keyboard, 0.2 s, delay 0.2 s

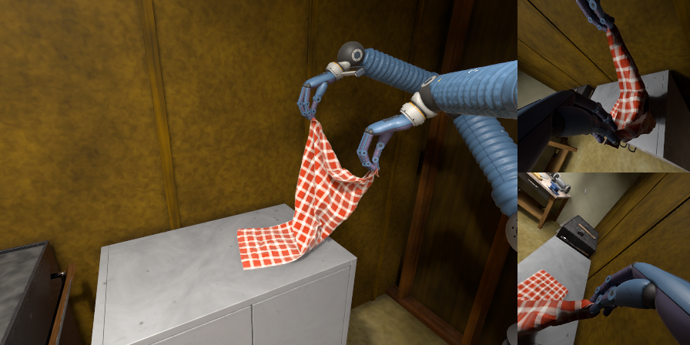R 178 130 948, -17 99 -3, -97 -17 -15, 0, tips 14 32 144, 23 44 143, 6 46 142, -10 41 138. L 320 241 736, -14 99 3, 96 14 -23, 1, tips 14 -29 144, 24 -45 143, 5 -45 143, -10 -42 138. Camera 1455, 0 33 94, 100 1 0

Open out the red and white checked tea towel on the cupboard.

R> d5 r2 w7 e1 L> x1
